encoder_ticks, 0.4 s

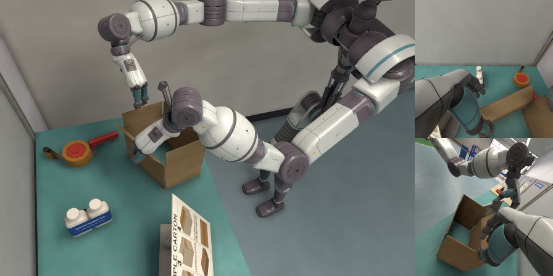R joints 93 21 -70 48 109 -87 -71, 845 -87 329, 1 1 -100, -13 99 0, 24, tips 22 36 153, 30 80 155, 5 80 155. L joints 65 14 -21 79 29 -101 52, 853 123 322, -10 -41 -91, -90 -36 26, 75, tips 21 -11 154, 30 -106 155, 6 -106 155. Torso joints 564. Base. Camera 974 701 1137, -30 -53 -79, -93 36 11
3101,2286,1252,2591,3288,1058,1244,24,22,36,153,30,80,155,5,80,155,2793,2204,1806,2947,2376,899,2634,75,21,-11,154,30,-106,155,6,-106,155,564,0,0,2048

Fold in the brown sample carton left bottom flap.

3112,2318,1244,2634,3313,1071,1273,16,22,40,153,29,75,155,5,75,155,2819,2201,1808,2947,2380,875,2638,108,21,7,154,30,-123,155,6,-124,155,564,0,0,2048
